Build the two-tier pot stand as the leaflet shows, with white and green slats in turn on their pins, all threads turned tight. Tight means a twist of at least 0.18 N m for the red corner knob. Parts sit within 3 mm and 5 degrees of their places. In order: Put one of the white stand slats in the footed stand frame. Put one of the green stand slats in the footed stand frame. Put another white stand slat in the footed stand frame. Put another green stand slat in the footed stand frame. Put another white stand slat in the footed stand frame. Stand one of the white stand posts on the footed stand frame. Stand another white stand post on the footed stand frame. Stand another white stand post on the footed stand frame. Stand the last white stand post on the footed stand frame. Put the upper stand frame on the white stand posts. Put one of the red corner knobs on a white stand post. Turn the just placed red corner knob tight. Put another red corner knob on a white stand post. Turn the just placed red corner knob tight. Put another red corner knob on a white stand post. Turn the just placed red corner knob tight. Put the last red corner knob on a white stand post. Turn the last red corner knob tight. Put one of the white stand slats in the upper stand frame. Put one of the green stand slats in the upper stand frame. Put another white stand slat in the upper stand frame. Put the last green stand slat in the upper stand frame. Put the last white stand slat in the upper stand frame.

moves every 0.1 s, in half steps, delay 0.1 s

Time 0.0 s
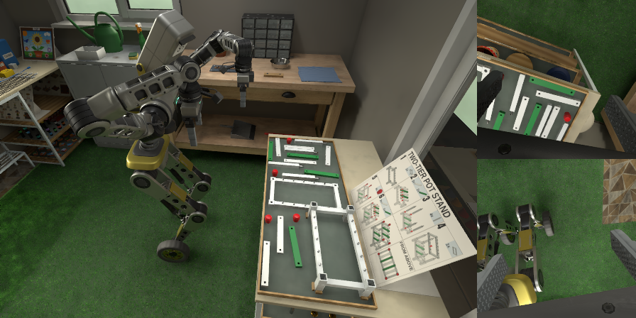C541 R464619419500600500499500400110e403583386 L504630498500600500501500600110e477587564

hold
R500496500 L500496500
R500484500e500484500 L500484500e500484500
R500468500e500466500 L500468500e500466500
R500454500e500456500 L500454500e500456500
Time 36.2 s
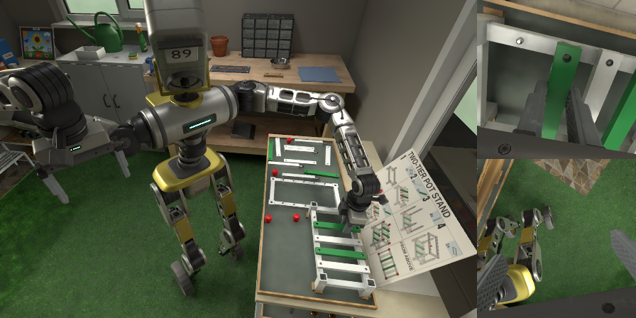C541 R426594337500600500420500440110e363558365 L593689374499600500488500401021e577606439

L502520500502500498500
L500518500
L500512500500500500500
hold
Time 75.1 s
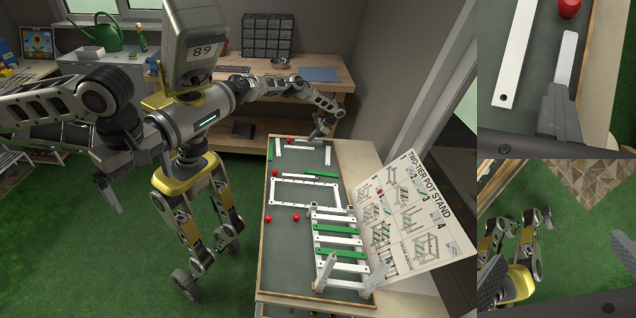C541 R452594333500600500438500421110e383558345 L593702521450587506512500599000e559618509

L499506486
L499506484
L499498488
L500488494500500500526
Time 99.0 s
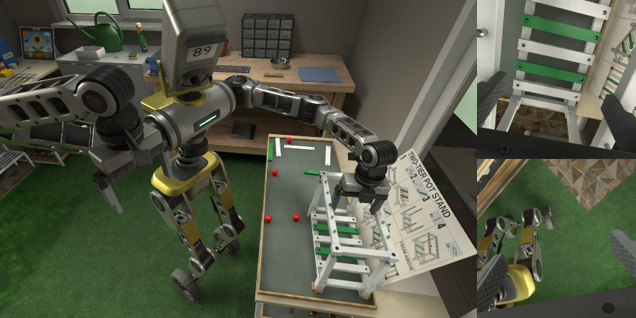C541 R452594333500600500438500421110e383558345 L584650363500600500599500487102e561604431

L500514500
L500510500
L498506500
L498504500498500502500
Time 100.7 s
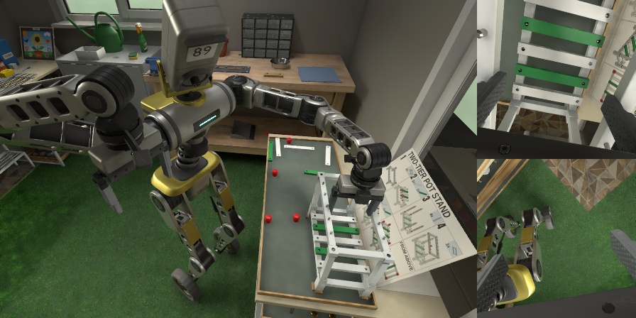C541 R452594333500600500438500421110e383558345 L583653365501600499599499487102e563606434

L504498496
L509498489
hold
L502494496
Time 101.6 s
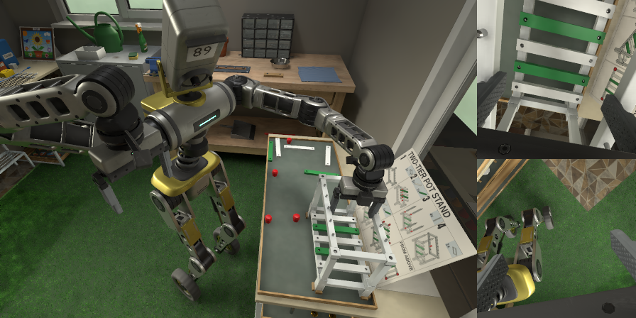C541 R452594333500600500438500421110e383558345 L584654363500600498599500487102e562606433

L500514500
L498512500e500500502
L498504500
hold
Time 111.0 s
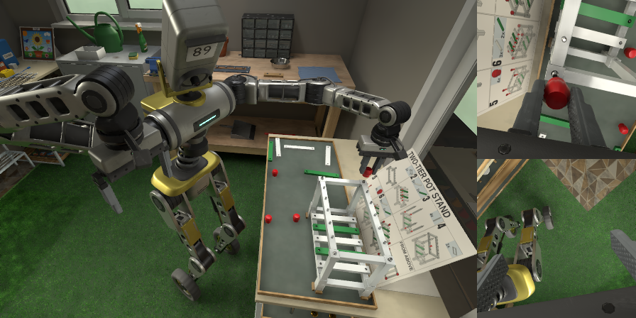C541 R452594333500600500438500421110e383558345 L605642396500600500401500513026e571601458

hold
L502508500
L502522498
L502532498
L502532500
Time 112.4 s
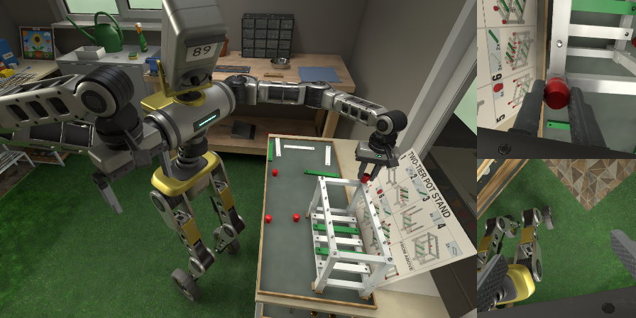C541 R452594333500600500438500421110e383558345 L605649396500600500407500536026e571604458

L502504500500612500500
L502504500500612500500
L502504500500612500500
Re500502500 L500504500500612500500e500494500
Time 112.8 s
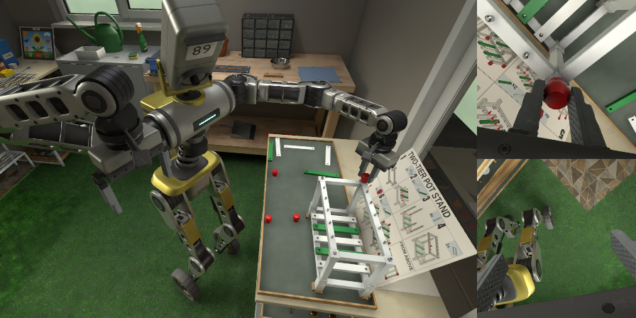C541 R452594333500600500438500421110e383558345 L605649395500600500462500592026e571604458

L500504500500612500500
L502504500500612500500
L502504500500612502500
L500504500500612500500
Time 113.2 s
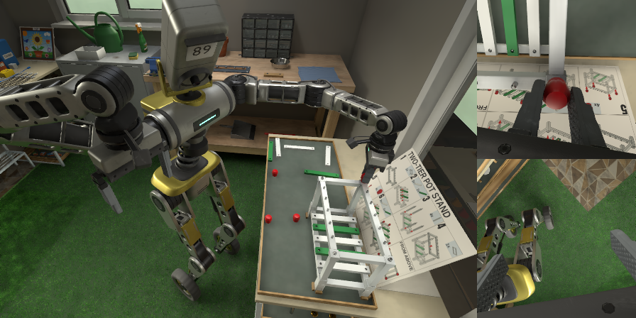C541 R452594333500600500438500421110e383558345 L605649395500600500542500591026e571603458

L500504498500612500500e498496498
L500504498500612500500
L500504498500612500500
L500504500500612500500
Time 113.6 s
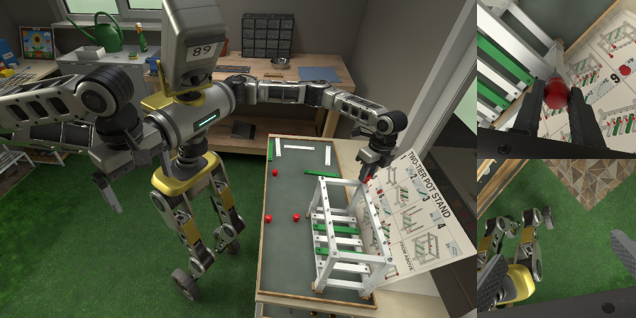C541 R452594333500600500438500421110e383558345 L606649395500600500595500530026e571603458

L500504500500612500500e500496500
L500504500500612500500
L500504500500612500500
L500504500500612500500
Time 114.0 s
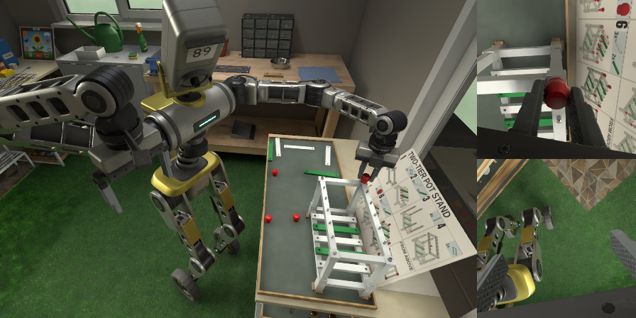C541 R452594333500600500438500421110e384559345 L605649395500600500587500450026e571602458

L500504500500612500500e500496502
L500504500500612500500
L500504500500612500500
L500502500500610500500
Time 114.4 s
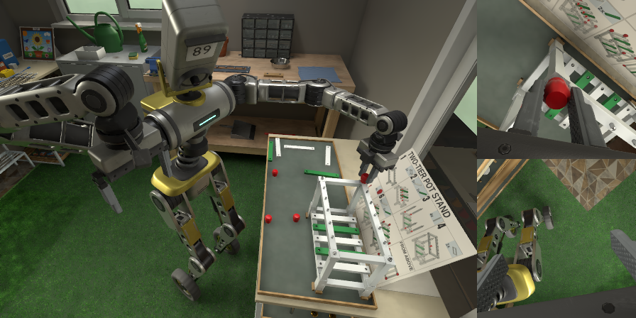C541 R452594333500600500438500421110e383558345 L605649395500600500522500402026e571602458

L500502500500610500500
L500502500500610500500e500498500
L500502500500604500500
L500502500500566500500
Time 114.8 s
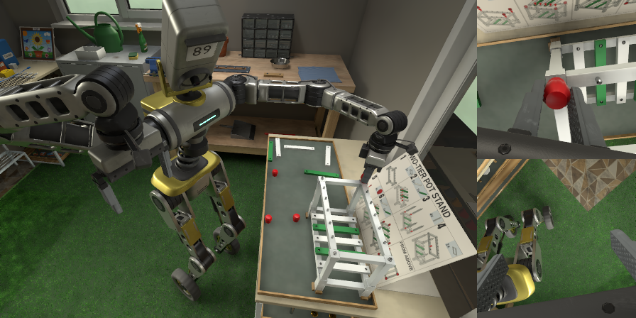C541 R452594333500600500438500421110e383558345 L605649395500600500444500417026e571602458

L500502500500524500500
hold
hold
L500502500500450500510
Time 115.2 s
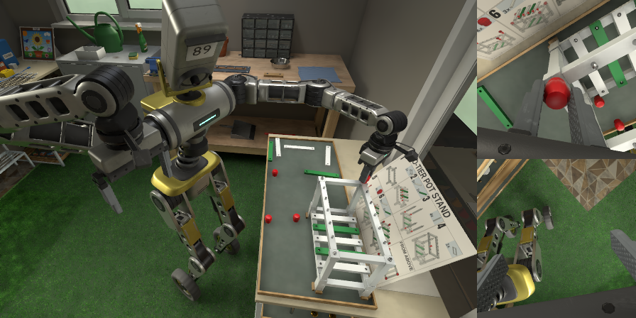C541 R452594333500600500438500421110e383558345 L605649395500600500422500438026e571602458

L500502500500400500509e500496500
L500502500500382500500
L502498500500382498500
L500498500500380500500
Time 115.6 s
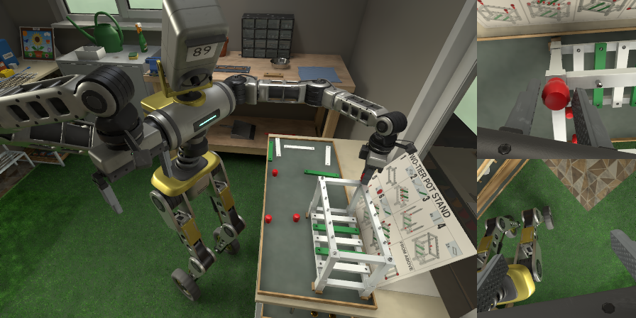C541 R452594333500600500438500421110e383558345 L605649395500600500469500405035e571602458

L500500500500380500500
L500502500500380500500e500496500
L500500500500380500500
L500498500500380500500
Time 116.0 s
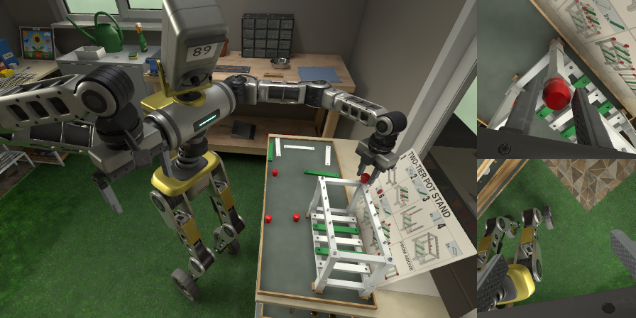C541 R452594333500600500438500421110e383558345 L605649395500600500554500416035e571602458

L500500500500382500500
L500502500500382500500e500498498
L500500500500380500500
L500498500500380500500
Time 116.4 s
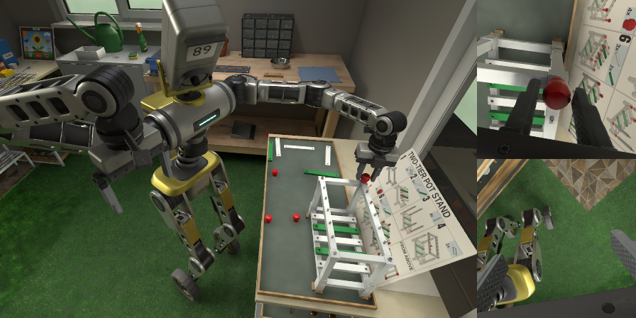C541 R452594333500600500438500421110e383558345 L605649395500600500599500489035e571603458

L500500500500382500500
L500502500500382500500
L500500500500380500500e500498500
L500500500500380500500
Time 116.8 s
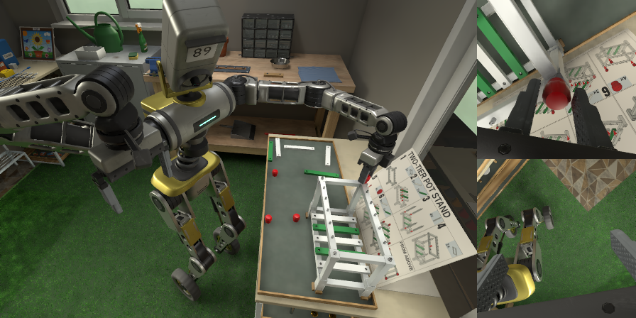C541 R452594333500600500438500421110e384558345 L605649395500600500571500570035e571604458

L500500500500380500500
Re500504500 L500502500500380500500e500500500
L500500500500382500500
L500498500500382500500
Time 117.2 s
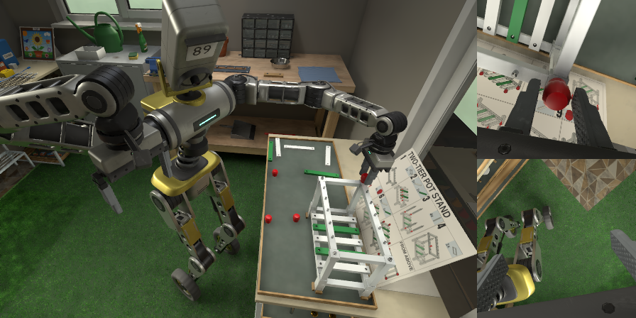C541 R452594333500600500438500421110e383558345 L605649395500600500489500599035e571603458

L500500500500396500500
L500500500500478500500
L500500500500568500465e500494502
L500500500500610500500
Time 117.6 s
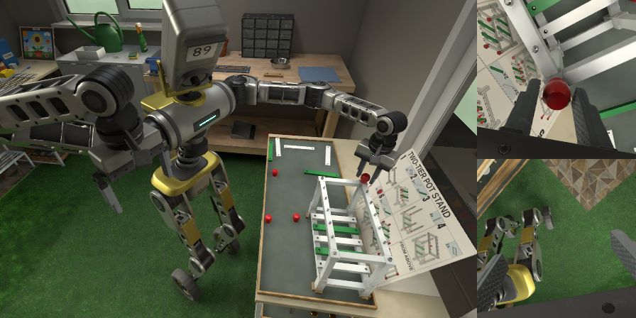C541 R452594333500600500438500421110e383558345 L605649395500600500436500577035e571604458

L500500500500618500500
L500500500500620500500
L500500500500620500500
Re500502500 L500500500500618500500e500494502
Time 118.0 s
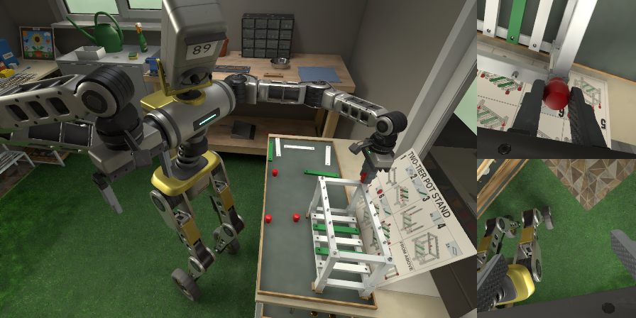C541 R452594333500600500438500421110e383558344 L605649395500600500515500599026e571604458

L500500500500618500500
L500500500500618500500
L500500500500618500500
Re500502500 L500500500500618500500e500494500
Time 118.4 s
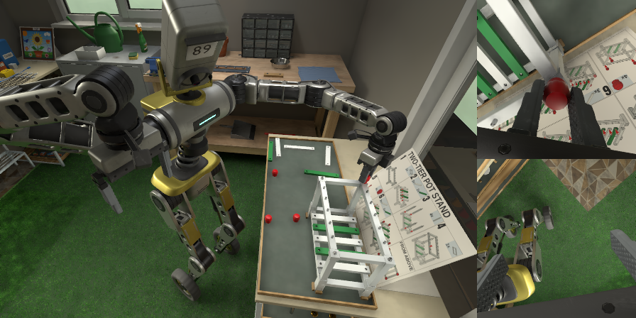C541 R452594333500600500438500421110e383558344 L605649395500600500586500551026e571603458

L500500500500618500500
L500500500500618500500
L500500500500620500500
L500500500500620500500
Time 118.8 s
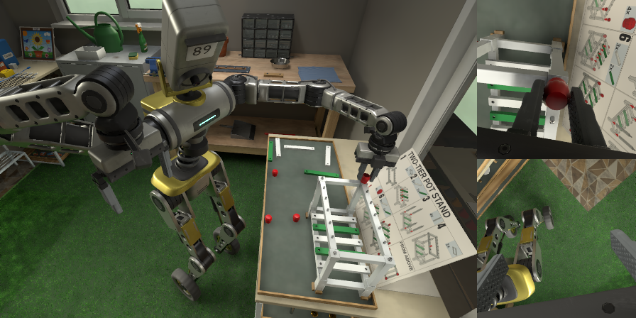C541 R452594333500600500438500421110e383558344 L605649395500600500594500466026e571603459

L500500500500618500500e500496498
L500500500500618500500
L500500500500618500500
L500500500500618500500e500494498
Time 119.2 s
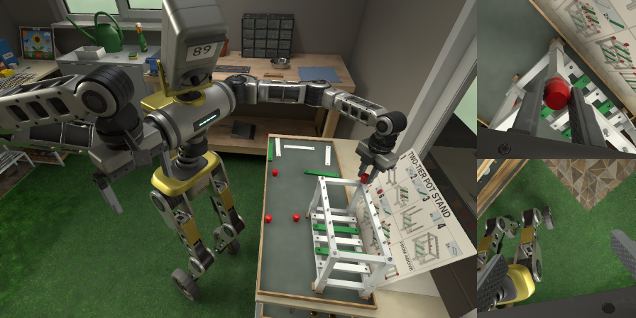C541 R452594333500600500438500421110e383558344 L605649395500600500533500406026e571603458

L500500500500618500500
L500500500500620500500
L500500500500612500500
L500500500500570500500
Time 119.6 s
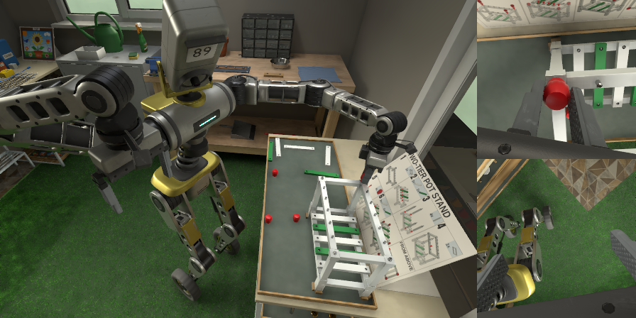C541 R452594333500600500438500421110e384559345 L605649395500600500448500414026e571602458

hold
hold
hold
L500500500500452500510
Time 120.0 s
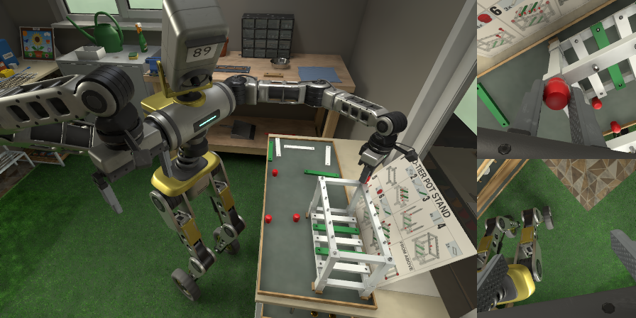C541 R452594333500600500438500421110e384559345 L605649395500600500425500434026e571603458

L500500500500402500508e500498502
L500500500500384500500
L500502500500382500500
L500502500502382500500e498498498
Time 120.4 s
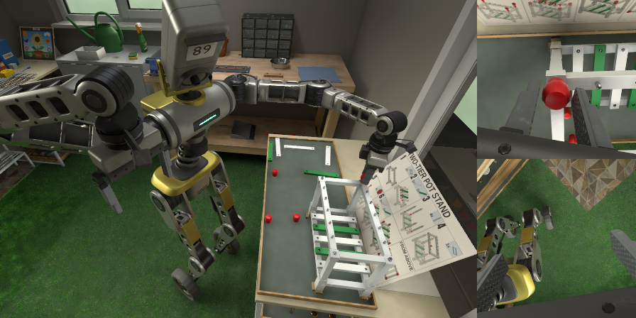C541 R452594333500600500438500421110e383558344 L605649395500600500472500404034e571602458

L500500500502382500500
L500498500500382500500
L500500500500382500500
L500500500500380500500e500498500
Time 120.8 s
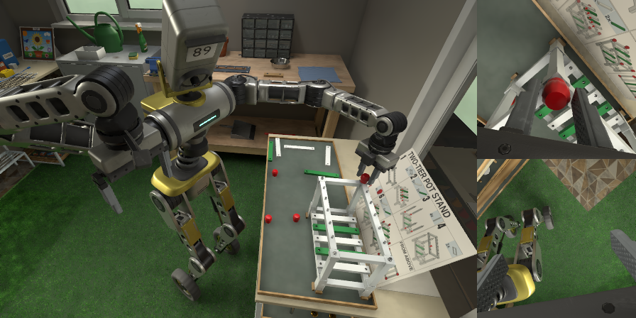C541 R452594333500600500438500421110e383558344 L605649395500600500556500417034e571603458

L500500500500380500500
L500500500500382500500
L500502500500382500500
L500500500500382500500e500498500
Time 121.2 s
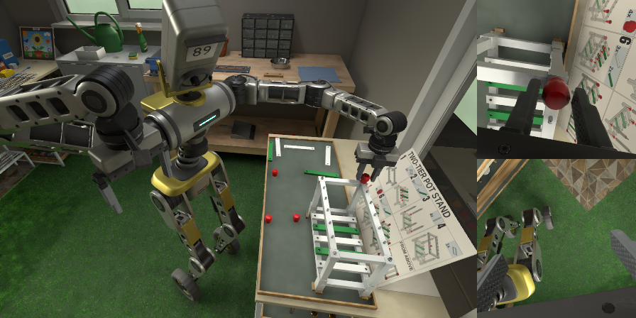C541 R452594333500600500438500421110e383558344 L605649395500600500600500491034e571603458

L500500500500382500500
L500498500500382500500
L500500500500382500500e498500498
L500500500500382500500
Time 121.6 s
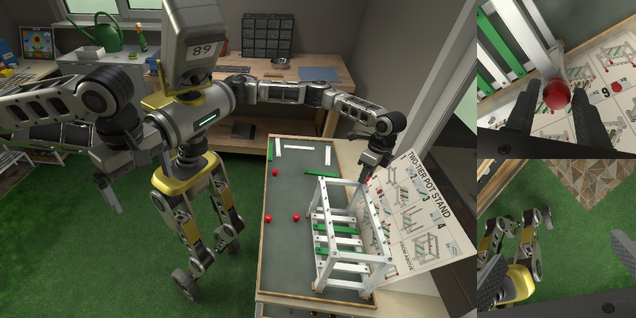C541 R452594333500600500438500421110e383558344 L605649395500600500570500571034e571603458

L500500500500382500500
L500500500500382500500e498496500
L500500500500382500500
L500498500500382500500
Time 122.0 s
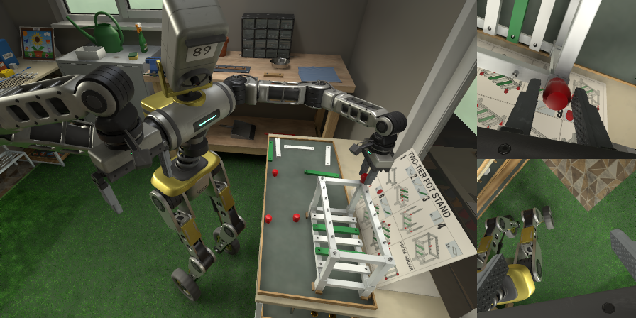C541 R452594333500600500438500421110e383559344 L605650395500600500490500599034e571603458

L500500500500398500500
L500502500500478500500
L500502500500566500465
L500500500500610500500e498492502
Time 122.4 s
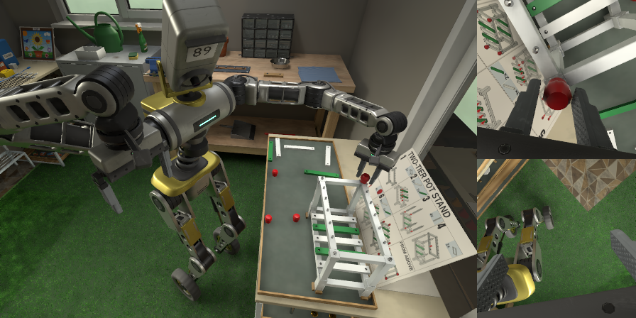C541 R452594333500600500438500421110e384559345 L605649395500600500436500577034e571604458

L500500500500620500500
L500500500500620500500
L500500500500618500500
L500500500500618500500
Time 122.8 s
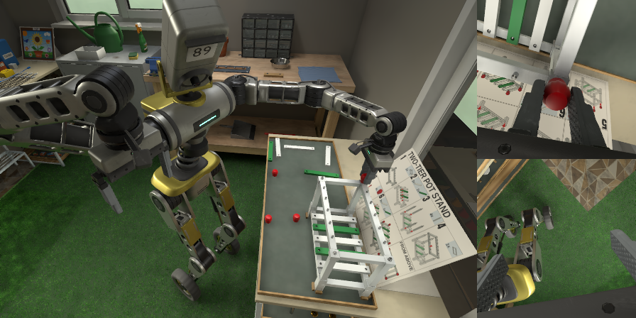C541 R452594333500600500438500421110e384559345 L605650395500600500516500599026e571603458

L500500500500618500500e500496500
L500500500500618500500
L500500500500618500500
L500500500500620500500
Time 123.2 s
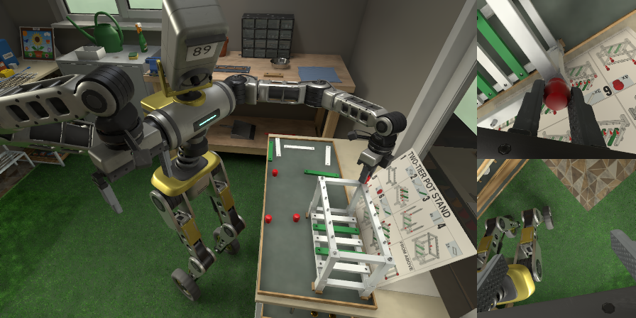C541 R452594333500600500438500421110e383558344 L605650395500600500586500551026e571603458

L500500500500620500500e500494498
L500500500500618500500
L500500500500618500500
L500500500500618500500
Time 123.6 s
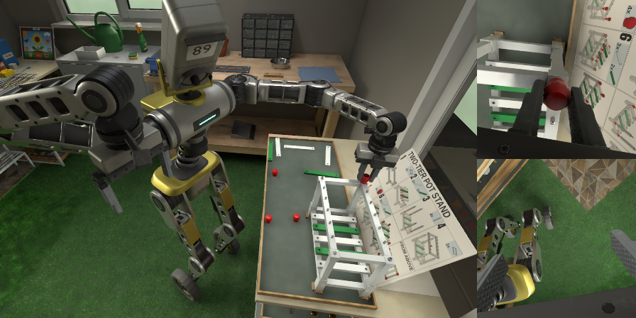C541 R452594333500600500438500421110e383558344 L605650395500600500594500465026e571603458

L500500500500618500500
Re500502500 L500500500500618500500e500494500
L500500500500620500500
L500500500500620500500
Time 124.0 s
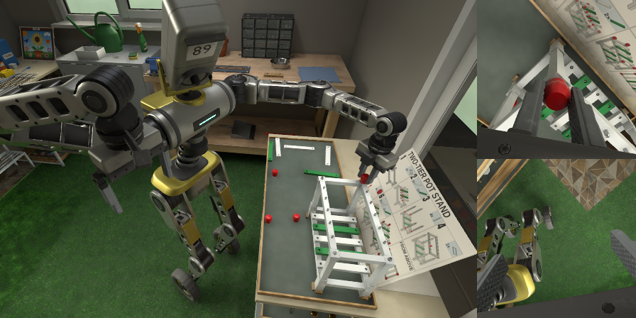C541 R452594333500600500438500421110e383558344 L605650395500600500533500406026e571603458

L500500500500618500500
Re500502500 L500500500500618500500e500496502
L500500500498610500500
L500500500498570500500
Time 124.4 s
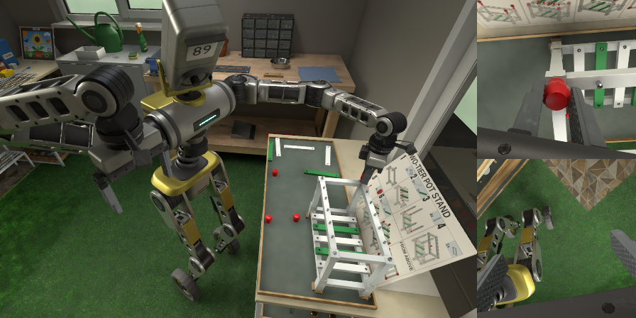C541 R452594333500600500438500421110e383558344 L605650395500600500448500415026e571602458

L500500498500526500500
hold
hold
L500500500498450500510
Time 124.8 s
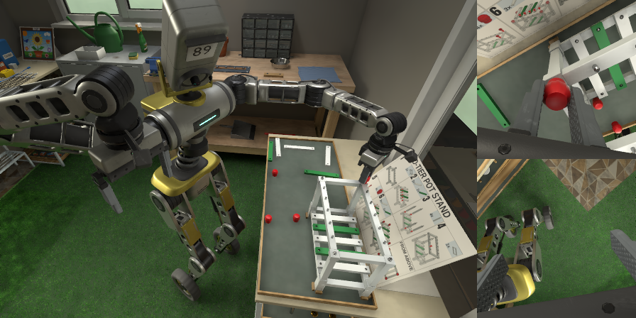C541 R452594333500600500438500421110e383559344 L605650395500600501424500435026e571602458

L500500500498402500509
L500500500500384500500e500498500
L500500500500382500500
L500500500500380500500
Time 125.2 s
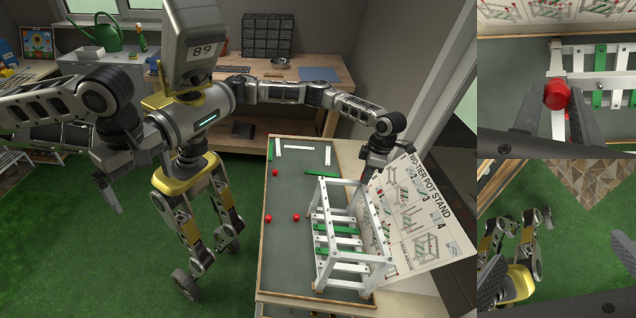C541 R452594333500600500438500421110e383558344 L605650395500600500471500404026e571603458

L500500500500382500500e500498498
L500500500500382500500
L500498500500382500500
L502500500500382500500
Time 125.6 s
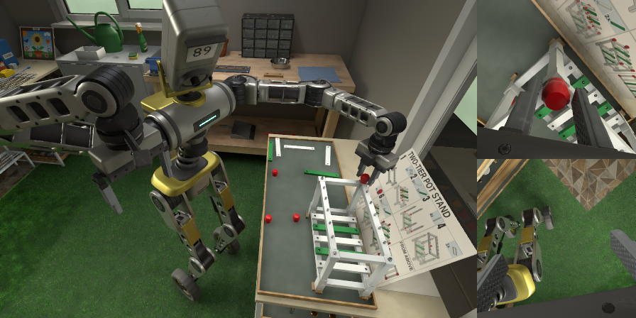C541 R452594333500600500438500421110e384559344 L605650395500600500556500417035e571603459

L500502500500382500500e500498500
L500500500500380500500
L500498500500380500500
L500500500500382500500
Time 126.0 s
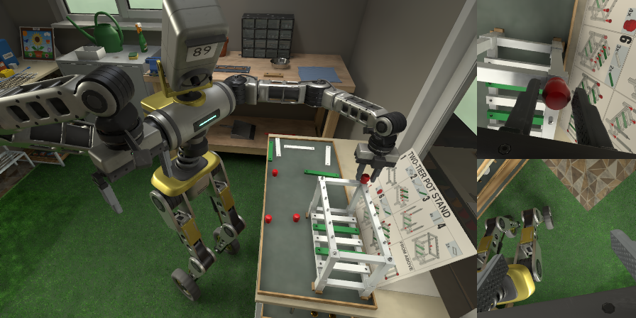C541 R452594333500600500438500421110e383559344 L605650395500600500600500491035e571603459

L500502500500382500500e500496498
L500500500500382500500
L500498500500382500500
L500500500500382502500
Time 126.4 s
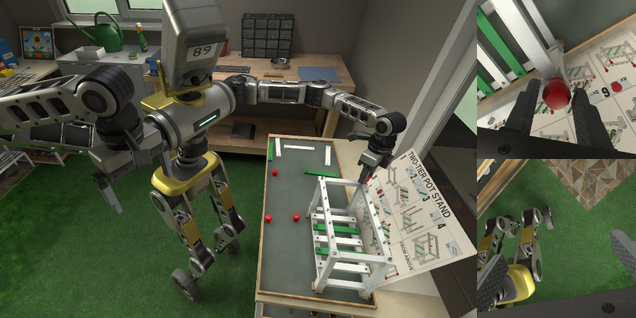C541 R452594333500600500438500421110e383559344 L605650395500600500570500571035e571603458

L500502500500382500500
L500500500500382500500e498500502
L500500500500382500500
L500500500500382500500
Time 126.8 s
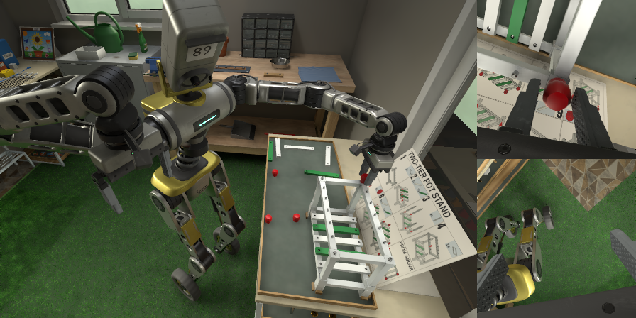C541 R452594333500600500438500421110e383558344 L605650395500600500490500599035e571604458

L498502500500398500500e502500504
L500500500500478500500
L500498500500566500465
L500500500500610500500
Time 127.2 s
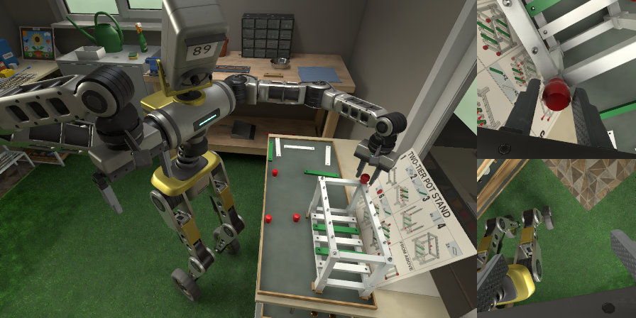C541 R452594333500600500438500421110e383558344 L605650395500600500436500577035e571604458

L500500500500620500500
Re500502500 L500500500500620500500e500494502
Re500498508 L500500500500618500500
L500500500500618500500
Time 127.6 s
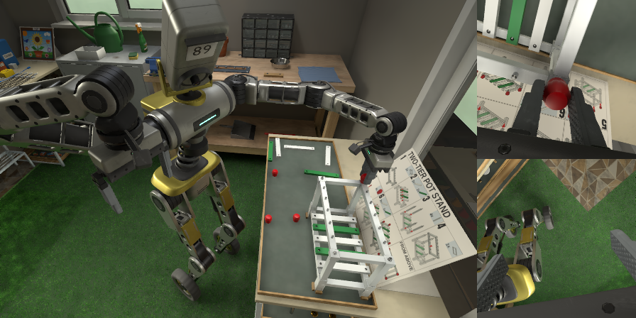C541 R452594333500600500438500421110e383558344 L605650395500600500516500599026e571603458

L500500500500618500500
L500500500500618500500
L500500500500618500500e500496500
L500500500500620500500
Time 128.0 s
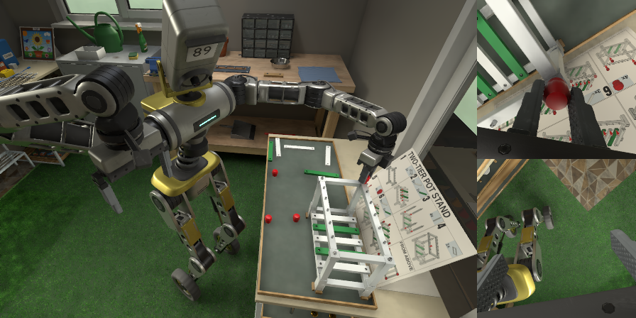C541 R452594333500600500438500421110e383558345 L605650395500600500586500551026e571604458

L500500500500620500500
L500500500500618500500e500496500
L500500500500618500500
L500500500500618500500
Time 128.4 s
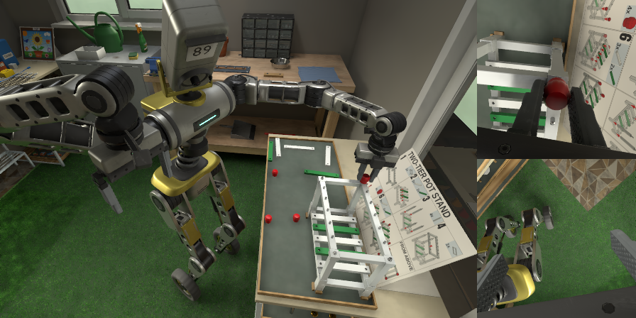C541 R452594333500600500438500421110e383558345 L605650395500600500594500465026e571603458

L500500500500618500500
L500500500500618500500e500496498
L500500500500618500500
L500500500500618500500
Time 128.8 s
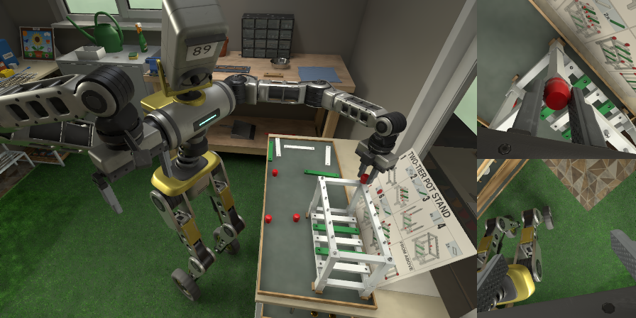C541 R452594333500600500438500421110e383558345 L605650395500600500533500406026e571603458

L500500500500620500500
L500500500500620500500e500496500
L500500500500610500500
L500500500500570500500
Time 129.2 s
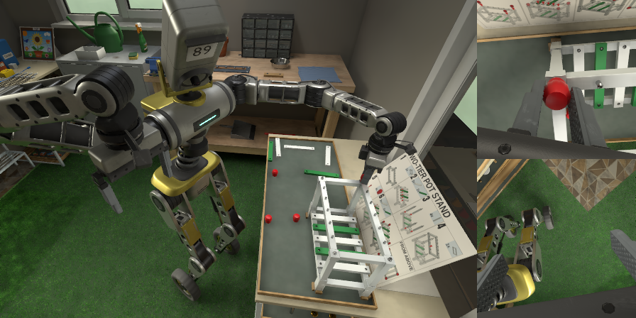C541 R452594333500600500438500421110e383558345 L605650395500600500448500415026e571603459

hold
hold
L500500500500500500500
hold
L500500500500492500510
